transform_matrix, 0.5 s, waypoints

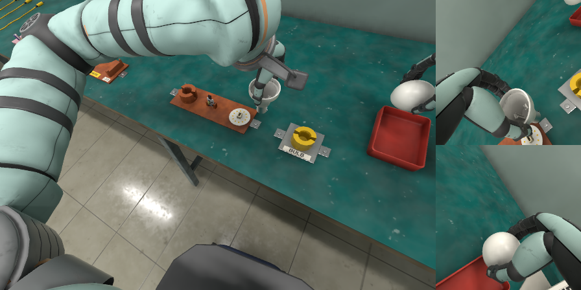R 563 -187 108, 7 5 -100, 97 21 8, 50, tips 14 10 105, 18 74 106, 4 72 105. L 496 67 130, 0 1 -100, -98 19 0, 52, tips 13 -6 105, 18 -70 105, 3 -71 105. Base. Camera 217 29 409, 42 25 -87, 34 -93 -11
right matrix: -0.214 0.974 0.072 0.563 0.976 0.212 0.045 -0.187 0.029 0.080 -0.996 0.108; gripper: 0.050; thumb: 0.014 0.010 0.105; index: 0.018 0.074 0.106; middle: 0.004 0.072 0.105
left matrix: -0.186 -0.983 0.000 0.496 -0.983 0.186 0.006 0.067 -0.006 0.001 -1.000 0.130; gripper: 0.052; thumb: 0.013 -0.006 0.105; index: 0.018 -0.070 0.105; middle: 0.003 -0.071 0.105
base: 0.000 0.000 0.000

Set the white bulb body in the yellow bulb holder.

right matrix: -0.575 0.818 0.007 0.451 0.818 0.575 0.006 -0.176 0.001 0.009 -1.000 0.117; gripper: 0.036; thumb: 0.013 0.024 0.103; index: 0.018 0.071 0.107; middle: 0.004 0.060 0.104
left matrix: -0.175 -0.985 0.004 0.480 -0.985 0.175 0.001 -0.020 -0.001 -0.004 -1.000 0.123; gripper: 0.038; thumb: 0.014 -0.023 0.104; index: 0.018 -0.061 0.105; middle: 0.003 -0.063 0.104
